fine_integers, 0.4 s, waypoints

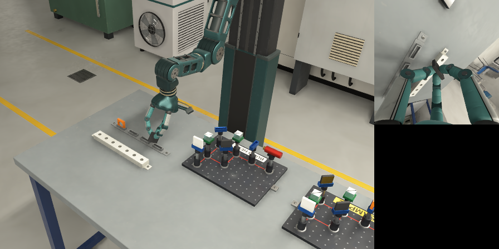R 541 19 945, 53 2 -85, 84 13 53, 8, tips 0 -12 151, 13 7 153, -9 5 152. Base. Camera 1305 788 1768, -63 -51 -59, -64 77 2
54116,1868,94473,17652,20284,5273,775,0,-1176,15134,1291,745,15284,-854,493,15169,0,0,0

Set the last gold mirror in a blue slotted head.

53093,1532,95073,14073,22610,4426,0,0,-944,15035,468,290,14903,-324,191,14861,30,0,-3
